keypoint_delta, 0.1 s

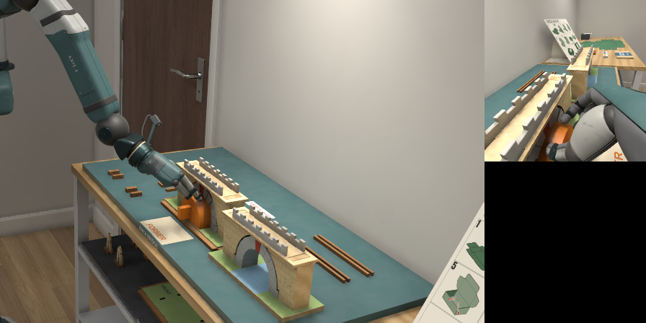R -71 629 1469, 61 71 35, 50 0 -87, 21, tips 15 21 124, 15 72 125, 7 43 75. Base. Camera 732, 2 35 94, 100 -7 0

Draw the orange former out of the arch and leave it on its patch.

R483510490500505492495505499t500500500i500501500m500500500
